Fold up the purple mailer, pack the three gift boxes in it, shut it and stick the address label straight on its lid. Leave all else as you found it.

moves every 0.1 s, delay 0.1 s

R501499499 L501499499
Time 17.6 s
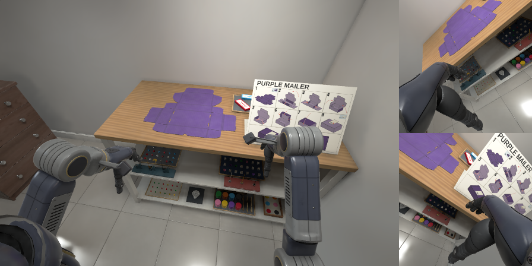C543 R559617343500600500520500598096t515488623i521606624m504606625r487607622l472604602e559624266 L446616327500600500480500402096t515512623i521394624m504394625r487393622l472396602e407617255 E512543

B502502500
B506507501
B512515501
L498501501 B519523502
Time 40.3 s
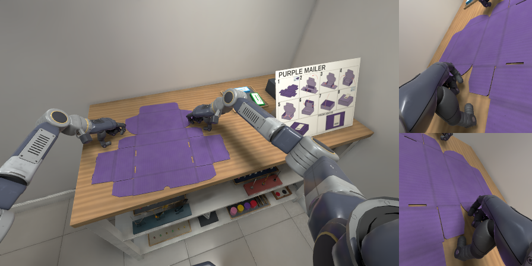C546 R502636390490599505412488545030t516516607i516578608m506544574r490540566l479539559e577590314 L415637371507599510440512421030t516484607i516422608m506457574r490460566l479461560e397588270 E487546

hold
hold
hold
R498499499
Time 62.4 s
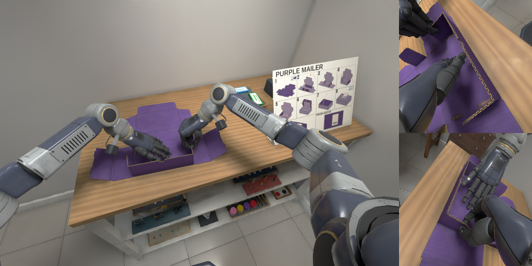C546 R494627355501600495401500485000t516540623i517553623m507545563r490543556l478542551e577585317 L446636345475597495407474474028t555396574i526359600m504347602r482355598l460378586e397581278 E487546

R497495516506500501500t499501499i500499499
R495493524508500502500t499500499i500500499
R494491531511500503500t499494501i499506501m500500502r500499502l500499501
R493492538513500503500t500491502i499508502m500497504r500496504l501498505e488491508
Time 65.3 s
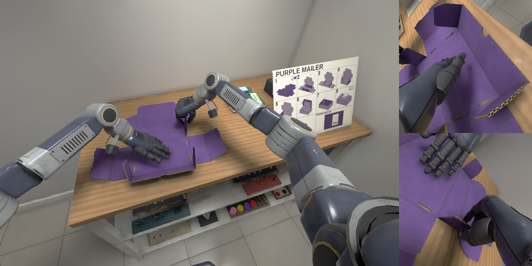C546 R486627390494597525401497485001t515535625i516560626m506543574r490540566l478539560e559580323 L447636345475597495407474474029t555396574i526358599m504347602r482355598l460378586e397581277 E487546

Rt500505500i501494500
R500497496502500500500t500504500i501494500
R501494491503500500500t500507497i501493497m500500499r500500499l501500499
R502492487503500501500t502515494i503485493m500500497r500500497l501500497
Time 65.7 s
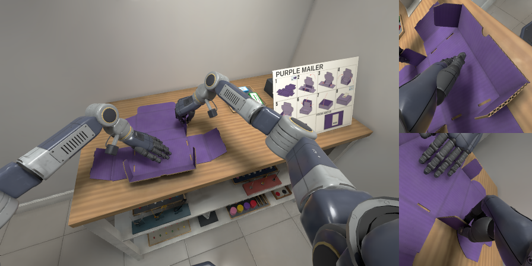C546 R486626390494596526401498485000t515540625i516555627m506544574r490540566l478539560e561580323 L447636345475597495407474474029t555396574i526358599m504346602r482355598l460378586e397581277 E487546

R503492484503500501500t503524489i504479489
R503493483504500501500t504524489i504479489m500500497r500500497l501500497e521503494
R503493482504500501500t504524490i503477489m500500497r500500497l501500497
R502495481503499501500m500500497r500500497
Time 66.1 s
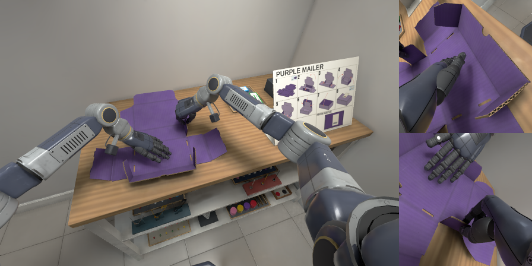C546 R487623384492594532401497485000t514542624i516554626m506544571r490540563l479539557e569582320 L447636345475597495407474474029t555396574i526358599m505346602r482355598l460378586e397581277 E487546

R502496481503499501500i504476489m500500497r500500497l500500498 Lm498524520
R502499480503500501500t505522491m500500497r500500497l500500498
R503501480503500501500 Lm497524520
R503504480503499501500m500500497r500501497l500501498
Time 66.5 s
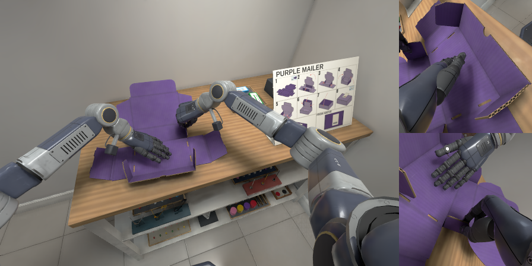C546 R488622377491592537401496485000t514543624i517554626m506544568r491540560l479539554e577585316 L447636345475597495407474475029t555396574i526358599m507347602r482355598l460378586e397581277 E487546

R503506481503499500500 Lm497524520
R503509482503500500500m500500497e513507490 Lm497524520
R503511484503500501500 Lm496524520
R502512486502499500500t507522490m500501498r499501499l500501499
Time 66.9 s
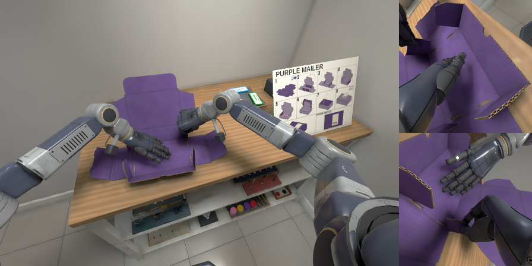C546 R490624371489590543401496484000t514543624i517554626m506544565r491541557l479540552e583589312 L447636345475597495407474475029t555396574i526358599m506347602r482355598l460378586e397581277 E487546

R502513489501499500500
R501513493
R501512495
R501512497r500502499l500501500
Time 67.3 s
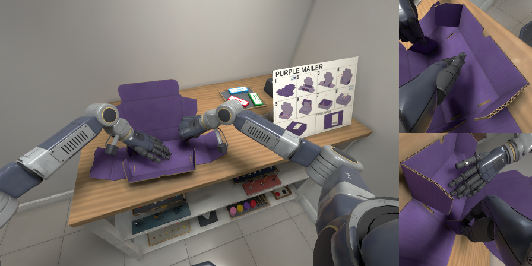C546 R491627366488588546401495484000t514543624i517554626m506545563r490541556l478541551e586592309 L446636345475597495407474475029t555396574i526358599m504347602r482355598l460378586e397581278 E487546

R500512497 L495510499
R500511499 L498500499496498508500
R500510499499500498500 L500490499498498505500
Rt504522491 L493489495504499498500i501498497m498521517
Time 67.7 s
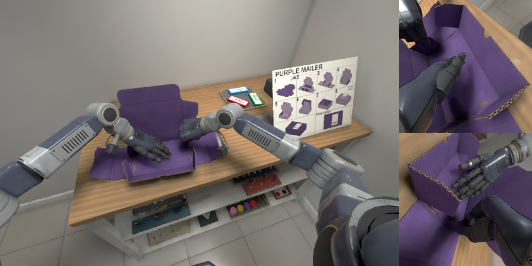C546 R491629366487588546401494484000t514543624i517554626m506545563r490543556l478542551e586594308 L447635345474596495407474475027t555396574i526358599m504350606r482355598l460378586e397581278 E487546

L485492489510500490500m500512508
L482492484515502484500m501491493
L481493483518503482500i500498497m502480484e482531445
L483494483520504483500m502480484e491534443
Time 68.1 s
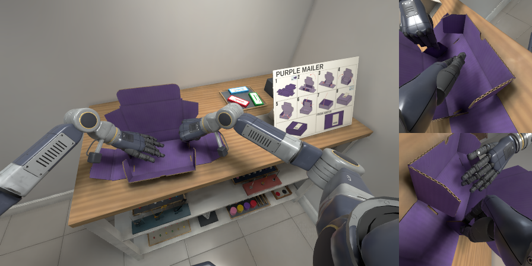C546 R491629365488588547401495484000t513543624i517554626m506545563r490543556l478542551e587594307 L443631341489599509404492473018t555396574i527358600m502368621r482355598l460378586e390587264 E487546

L486496483522506486500m501487488e502536446
L489497484521505488500
L490498487517504490500
L492499490513504493500
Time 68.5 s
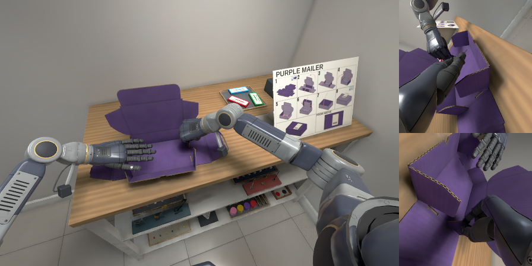C546 R491629365488588547401495484000t513543624i517554626m506545563r490543556l478542551e587594307 L437628335513591540404521482028t555396574i526359600m504347603r482355598l460378586e390603241 E487546

L495500493510503495500
L497500496505501497500
hold
hold
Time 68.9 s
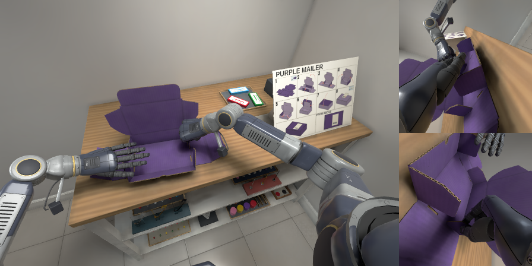C546 R491629365488588547401495484000t513543624i517554626m506545563r490543556l478542551e587594307 L435627332522582553406532490028t555396574i526359600m504347602r482355598l460378586e395610232 E487546

L501501500
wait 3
L501501500
hold
hold
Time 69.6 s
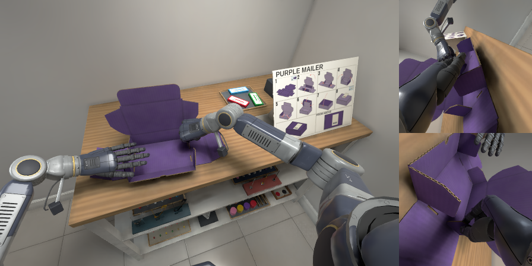C546 R491629365488588547401495484000t513543624i517554626m506545563r490543556l478542551e587594307 L435628332522582552406532490028t555396574i526359600m504347602r482355598l460378586e395610232 E487546

hold
L500504506504503497500
L500507512508506494500
L499506514506506495500
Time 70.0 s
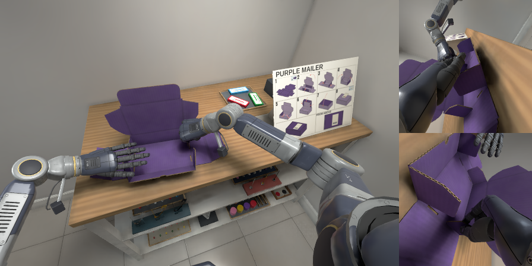C546 R491629365488588547401495484000t513543624i517554626m506545563r490543556l478542551e587594307 L436629334526580555406535494028t555396574i526359600m504347602r482355598l460378586e396611233 E487546

L498504514503503497500
L498503512497501497500
Rt506523490 L499505509491501496500t499500500
L499508509486501495500t501500501e492486523
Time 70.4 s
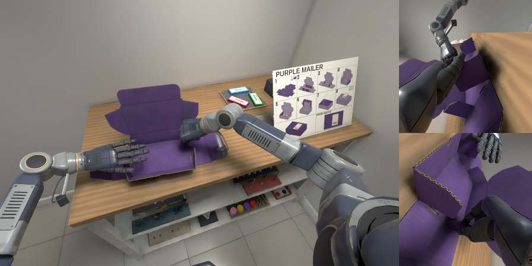C546 R491629365488588547401495484000t513543624i517554626m506545563r490543556l478542551e587594307 L435631340534578553409541499028t555396574i526359600m504347602r482355598l460378586e397611239 E487546

L500511510482501493500e493484527
L500514510479501492500
L500516509477501491500t500501502
L500517507478500491500
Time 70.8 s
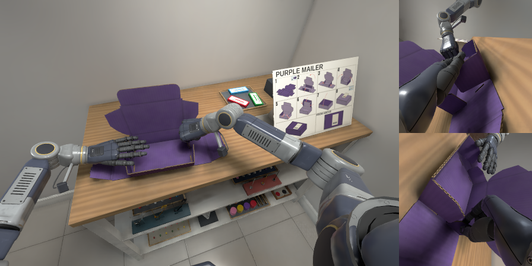C546 R491629365488588547401495484000t513543624i517554626m506545563r490543556l478542551e587594308 L435635343545585529414550488027t555395573i526359600m504347602r482355598l460378586e394605251 E487546

Rt504517493i502482493 L501517505481500492500
R500507500t502506498i501494498 L502515502484500494500
R500504500t500499500i501501500 L503514500487500497500t502502503
R500501500t501498500i501502500 L504513498490500499500
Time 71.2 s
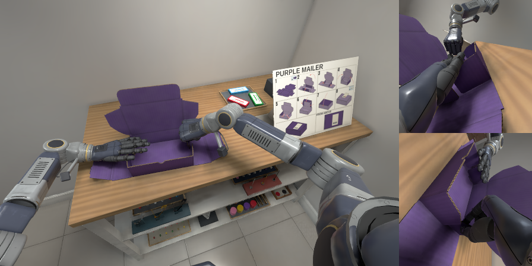C546 R491629365488588546401495484000t512542624i516555626m506545563r490543556l478542551e587594307 L436640344555583506421555473027t554395573i526359600m504347602r482355598l460378586e398601263 E487546

R500495500t501500500i500499500 L504512497493500500500
R502485497496500499500t501500500i500500499 L503512497495500500500t502502503l499502502
R504478495493501498500t500497500i500503500e502482509 L501512497496500501500l498502503
R507477494491502498500t501486500i499513499m500499505r500498504l501498502e503480509 Lt503503503l498502503
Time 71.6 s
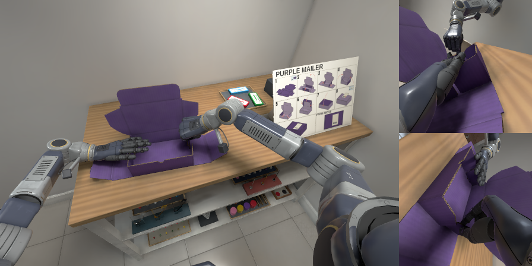C546 R492625364490590543401496484000t513540625i517556626m506545563r490543556l478542551e586592309 L437640344557582501422555471028t555396574i526359600m504347602r482355598l461375582e399600266 E487546

R512478494489504499500t501494500i499505500r500499504l501498503 L501512497t500502503l498503504
R524482493486508499500t501490500i498508500m500497505r500498507l500498506 Lt502502502l498506507
R536488492485512499500t501497500i499501500m500500506l500499505 Ll498507508
R546494492484515500500t501492500i499506500r500500503e525496483 Ll498506507
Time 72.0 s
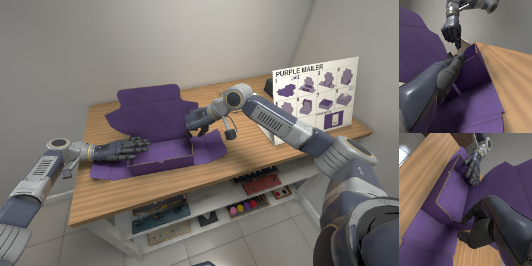C546 R500616360495596527400496494009t514530625i516565626m506542568r490541561l478539556e590585310 L437640344557582501421555471028t555396575i526359600m504347602r482355598l461375582e399600265 E487546

R553499492484516500500t501498500i500501500r500500502e528498477
R556507494487515499500t501494500i500505500m500500502r500500502l501500502e527503473 Lt503502502l498505506
R555515497492513498500t500498500i500502500m500500502e524507471
R553519499495511498500t500495500i500504500m500500502e521508470 Lt503503502l498506506
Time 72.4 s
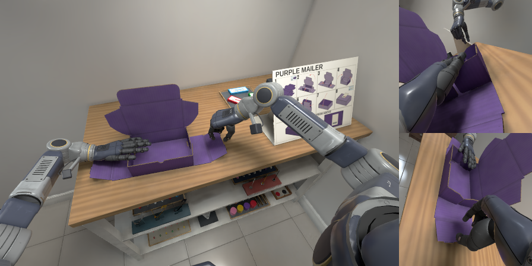C546 R523618357499600507402497518017t515524625i515570626m506543573r490541565l479539559e601585300 L437640344557582502421555471028t556396574i526359600m504347602r482355598l461376584e399600266 E487546

R552520500496510498500t500498500r500499501e517507472 Lt501502502l497506506
R546518500496509498500t500496500i500503500 Lt502502502
R539515500497508498500 Lt501502502
R530512500497506498500t500497500i500502500 Ll498504504
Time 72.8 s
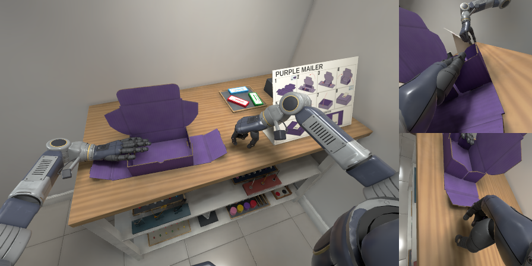C546 R545626356501600501405501532023t515521625i515573626m506543574r490540566l479539559e609588288 L437639344557582502421555471028t556396574i526359600m504347602r482355598l460378586e398600266 E487546

R522509501498505499500 Lt501502502
R512504501499503499500 Lt503503502
Lt505503502
hold
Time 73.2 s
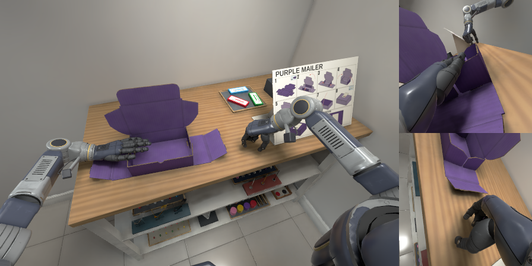C546 R554629356503600499408503538025t515519624i515575626m506543574r490540566l479539559e611590283 L437639344557582502421555471028t555396574i527359600m504347602r482355598l460378586e398600266 E487546

R498500500 Lt506503503
Lt504503503l499503504
Lt500502503
Lt499502503l499503504
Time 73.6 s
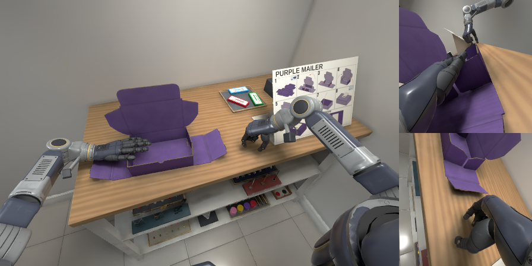C546 R553629356503600499408503538025t515519624i515575626m506543574r490540566l479539559e611590283 L437639344557582502421555471029t559397574i527359600m504347602r482355598l460377585e399600266 E487546

R498500501 Lt499501503l499503504
Lt500501503
R499499500
Lt499501502l498505506
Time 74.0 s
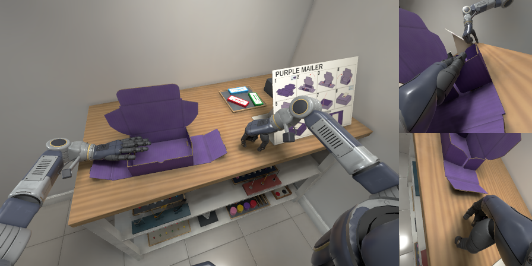C546 R553629357503600499408503538025t515519624i515575626m506543574r490540566l479539559e611590283 L437639344557582502421555472029t556397575i527359600m504347602r482355598l460375583e398600266 E487546

Lt502502501
Rt500498500i500504499m500500501 Lt500501502l498506506
Rt500486501i500518498m499504513r500500506l500500501 Lt501501501
Rt498467497i502535493m498527535r498508527l500500515
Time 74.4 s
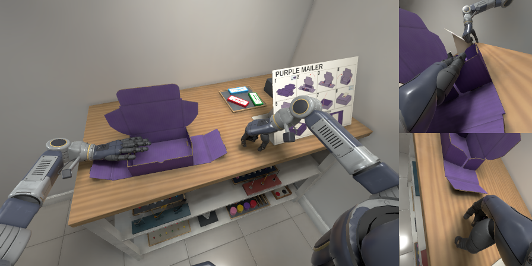C546 R553629357503600499408503538028t515518625i515577625m506543575r490540566l479539559e611590283 L437639344557582502421555472029t555396575i527359600m504347602r482355598l460377585e398600266 E487546

Rt498455488i504542487m498565538r496544548l497519540 Lt501502502l499505505
Rt499462484i505535485m499579520r492579536l492560540 Lt502502502
Rt499476485i504522487m500558501r496575514l490581512 Lt503502502l499505505
Rt502490491l492563489 Lt502502502l499505505
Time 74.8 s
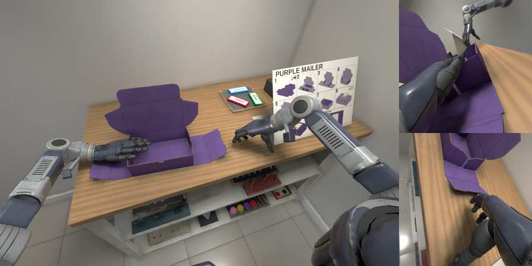C546 R553629356503600499408503538096t513471613i520623612m504613615r483596617l474575606e611590283 L437640344557582502421555471028t554396575i527358600m504347602r482355598l460378586e399600265 E487546

Rt502495495m500510495r505517493l499529483 Lt503502502l499505505
Rr504511494l501509491 Ll499505505
R496506499i500501500m500504498l501506494
R490517498l499504495e497506499 Ll498504504
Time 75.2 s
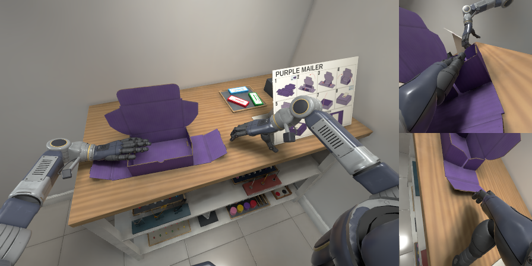C546 R553629357503600499408503538096t515464607i521629607m504629608r488628607l470622587e611590283 L437640344557582502421555471028t556396574i527358600m504347602r482355598l461379587e399600266 E487546

R485522497t500501501i500499501m500500501r500501500l499502498e495509499 Lt503502502
R483520497e494509500
R481514497501499500500i500498501m500499500r500497502l501498502e494508502 Lt503503502
R479507498501498502500t500506504i500496503m500497501e494507504 Lt503503502
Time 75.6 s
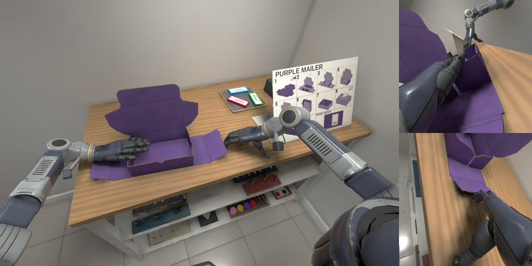C546 R547638355503600499408503538096t515464607i520627609m504630609r488631606l469625584e609594283 L437640344557582502421555471029t557396574i527358599m504347602r482355598l460379587e399600266 E487546

R474501497501496505500t500510507i503496503m500496502r500494504l502496505e493507506 Lt502502503l498503504
R475492501503494507500t500515509i501492504m500495502 Lt501502503
R478487502504493509500t500510506i500495503m500497502r500496504l501497504 Lt501502503l498503503
R482485502503493510500t500510506i500495503m500497502r500497503l501497503 Ll498503503
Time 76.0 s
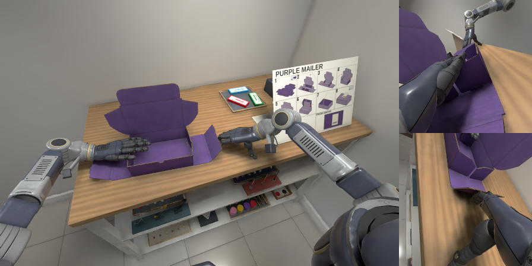C546 R537636355494600502405494532096t515476615i521621613m504625611r488625609l471620589e606596284 L437639344557582502421555471029t557397575i527358599m504347602r482355598l460377585e399600266 E487546

R484484502503493510500t500504502i500498501m500499501 Lt500502502
R485484502503493509500t500506503i500496502m500498501r500497502l500498502
R483484501502494508500t500502501i500498501m500499501l500498502 Ll499503504
R482484501501494507500t500505502i500497502m501499501 Lt503502502
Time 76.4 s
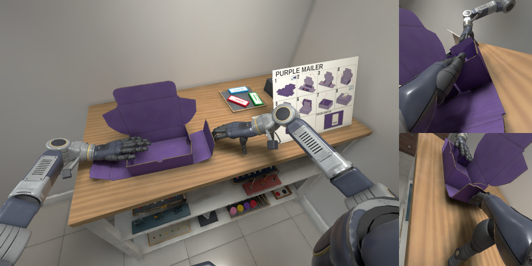C546 R530629356480598505405479522096t515483619i521616615m503621613r488622612l471618592e603599286 L437639344557582502422555471029t555396575i527358599m504347602r482355598l459376584e398600265 E487546

R481484501501493505500t500501501r500498502 Lt504502502
R481485501501493504500t500506502i501498502m500497502r500497503l500498502e494493515 Ll500506507
R480486501501493504500t500503501m500497503r500496503l500497503 Lt499501502
R479487501500492504500t500508502i501497502m500496503r499496502l500496503 Lt499501502l500506506
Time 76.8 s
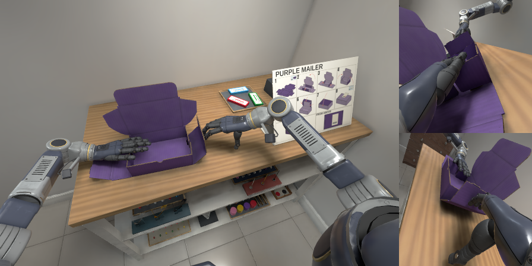C546 R522623357471596504405471512096t515488621i520611618m504619615r488619615l471615594e601598291 L437640344557582502421555471029t557397574i527358599m504347602r482355598l460376584e398600265 E487546

R478489501500492503500t500503501m500497503r499496502l500496503
R478491501500493502500t500507502i500498502m500496503r500496502 Lt500502503
R478492500500494502500t500502500i500500501r500497502l500498502 Ll499504505
R479494499500494502500t500507501i500497502m500496502r500496502l500497502 Ll498505505
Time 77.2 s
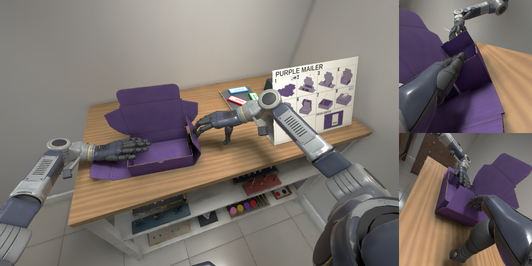C546 R512618357467594500406467501096t515495623i521607621m504614619r487614617l471611597e596596298 L437640344557582501421555471028t554396575i527358599m504347602r482355598l461378586e399600265 E487546

R480496499500494503500t500502500m500497502r500496502l500496503e490497512 Ll498504505
R480498499500495503500t500506501i500496502m500496502r500496502 Ll498504504
R481500499501496502500t500503501i500496503m500493504r500496503l500496503 Lt501501502
R482501500502496503500t500511503i500491505m500491504r500492502l501494504 Lt501501501i500498497
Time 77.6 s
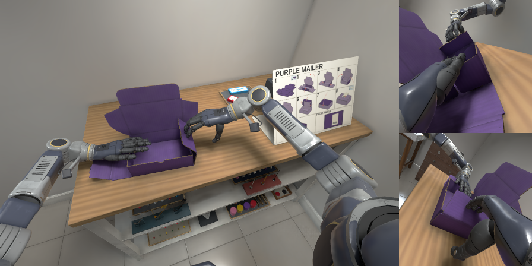C546 R504616356463593497407463493091t515500624i521602623m504609622r487609620l471607600e591595303 L437639344557582502421555471029t554396575i527358599m504347602r482355598l461377585e398600265 E487546

R483503501503497503500t500506502i500495503m500494503 Lt502502501
R484505501505497504500t500510503i500493503m500494502r500493500l501495503 Lt503502502
R485507502506497504500t500509501i500494501m500491501r500494500l500495502 Lt503502502
R486508503506498504500t500512500i500490500m500491500r500492500l500493503 Lt503502502
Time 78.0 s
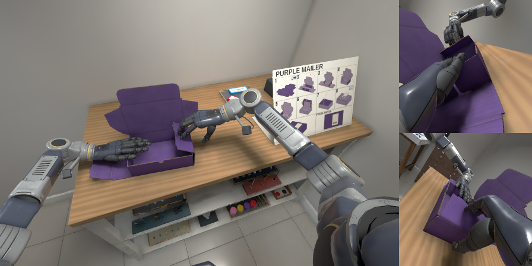C546 R497617357458591501410458486073t515509627i521594627m504601626r488601621l472601604e587597305 L437640344557582502421555471028t554396575i526359600m504347602r482355598l461378585e399600265 E487546

R487509503507498503500t500505499i500494499m500494500 Lt503503502
R488510503509498502500t500506499i500494499m500497500r500495500l500497502e495505499
R490511503510498500500t500501499m500497500r500495500l500496502e497503499
R491511503512499498500t501507498i500493499m500494499r500494500l500495502
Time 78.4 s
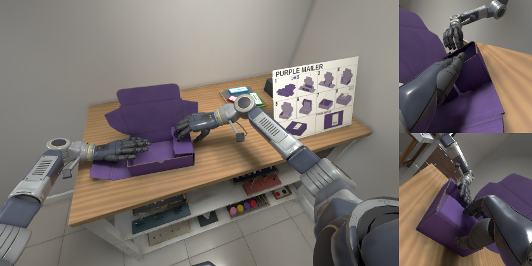C546 R491621358454588509413457478056t515519626i521586627m504592626r488593622l472595607e584600304 L437640344557582502421555471028t555396574i526359600m504347602r482355598l460378585e399600265 E487546

R492511504514501495500t501513496i500485498m500485499r500489500l500490502 Lt505503502l498504505
R494511504515502492500t501514496i500485498m500486499r500486500l500486501 Lt505503501
R495511504516503491500t499508498i500492499m500492500 Ll498504505
R496511504517504490500t499509498i500494499m500494500r500490500l500491500 Lt500501502
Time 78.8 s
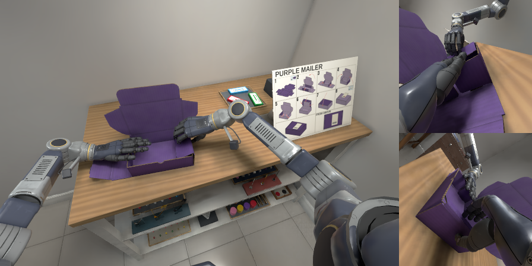C546 R489625361462588529409470471037t517524624i521575625m504578625r488580622l472581610e584601304 L437639344557582502421555471029t558397574i526359600m504347602r482355598l460376584e398600266 E487546

R497511504517505490500t499511497i500493499m500494499r500492500l500493500e507496498 Ll499506506
R499510504516505491500t500512497i500492499m500493499l500494500 Lt498501503l499507507
R501508503516505493500t500512497i500491499m500494499r500495500l500495500 Ll499506506
R501507503515504496500t500512497i500492499m500495500r500496500l500496500 Lt501502502l498503504
